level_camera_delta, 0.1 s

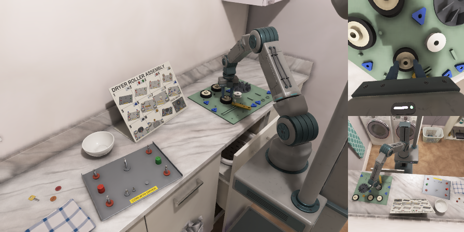R 296 771 1263, 1 100 0, 100 -1 7, 39. Base. Camera 821, -2 59 81, 100 4 0

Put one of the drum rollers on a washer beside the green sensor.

R499506500 B500500500
